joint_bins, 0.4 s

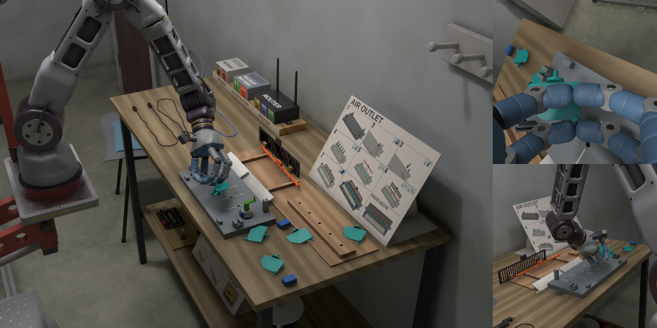R joints 15 29 128 -75 53 -67, 681 -303 80, -16 -76 -63, -48 62 -62, 0, tips 18 -7 130, 18 6 130, -18 8 131, -18 -7 131. Torso joints 323. Base. Camera 175 -1574 980, 37 77 -52, 90 -44 -1

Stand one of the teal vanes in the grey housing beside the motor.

131 131 113 139 127 213 0 128 128 128 128 128 128 128 128 128 128 128 128 128 128 128 128
